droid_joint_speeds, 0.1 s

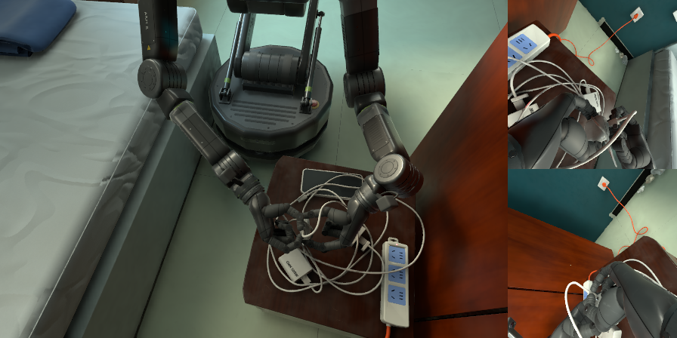R joints 75 -2 -69 55 55 -2 98, 689 223 530, 5 100 4, 91 -3 -41, 0, tips 20 37 106, 19 56 109, 6 45 63, -10 43 56, -22 42 51. L joints 49 16 10 82 54 -78 57, 670 227 493, 11 -94 -31, -70 -30 65, 37, tips 8 -16 124, 25 -67 126, 9 -70 126, -10 -42 56, -22 -42 51. Torso joints 17. Camera 887 205 1147, -47 -18 -87, -22 97 -8

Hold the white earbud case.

[-0.01, -0.02, -0.01, -0.03, 0.00, 0.03, -0.01, 1.00, 0.000, 0.000, 0.000, 0.000, 0.000, 0.000, 0.000, 0.000, 0.000, 0.000, 0.000, 0.000, 0.000, 0.000, 0.000, -0.10, -0.04, 0.00, 0.24, -0.24, 0.02, 0.39, 0.77, 0.000, 0.000, 0.000, 0.000, 0.000, 0.000, 0.000, 0.000, 0.000, 0.000, 0.000, 0.000, 0.000, 0.000, 0.000, 0.000]
